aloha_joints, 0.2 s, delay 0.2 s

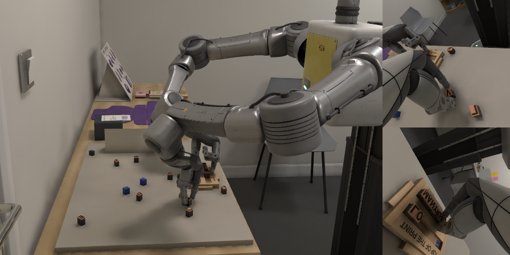R joints 75 39 -99 90 -42 60 27, 447 16 50, 0 55 -84, -100 0 0, 3, tips 16 36 135, 17 64 137, 7 47 74, -11 45 66. L joints 62 57 -72 107 114 -66 -76, 520 174 39, 0 0 -100, 59 81 0, 12, tips 15 -31 135, 17 -70 136, 6 -47 80, -10 -44 71. Torso joints 718. Base. Camera 646 1223 577, -11 -95 -31, -99 11 3
[1.076, 1.000, -1.257, 1.859, 1.982, -1.157, -1.320, 0.11, 0.015, -0.031, 0.135, 0.017, -0.070, 0.136, 0.006, -0.047, 0.080, -0.010, -0.044, 0.071, 1.301, 0.680, -1.728, 1.568, -0.737, 1.045, 0.469, 0.03, 0.016, 0.036, 0.135, 0.017, 0.064, 0.137, 0.007, 0.047, 0.074, -0.011, 0.045, 0.066, 0.718, 0.000, 0.000, 0.000]

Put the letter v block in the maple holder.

[1.077, 0.998, -1.257, 1.857, 1.982, -1.158, -1.320, 0.11, 0.015, -0.031, 0.135, 0.016, -0.071, 0.136, 0.006, -0.047, 0.079, -0.010, -0.044, 0.071, 1.307, 0.676, -1.750, 1.563, -0.721, 1.033, 0.450, 0.00, 0.018, 0.042, 0.134, 0.018, 0.057, 0.134, 0.007, 0.047, 0.074, -0.011, 0.045, 0.066, 0.719, 0.000, 0.000, 0.000]
